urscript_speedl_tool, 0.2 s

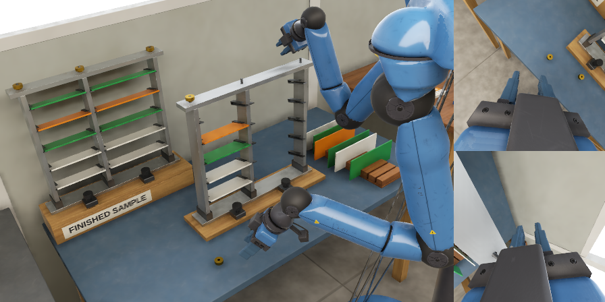R 156 556 1573, -35 62 70, -39 -78 49, 24. L -8 869 920, -54 81 22, 31 -6 95, 42. Base. Camera 1074, -4 52 85, 100 7 0

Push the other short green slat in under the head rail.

speedl(in_tool([-0.198, -0.025, 0.170, 0.41, 0.03, -0.02]), a=5) # right
rq_move(189) # right
speedl(in_tool([0.000, 0.000, 0.000, 0.00, 0.00, 0.00]), a=5) # left
rq_move(142) # left
set_base([0.000, 0.000, 0.00])
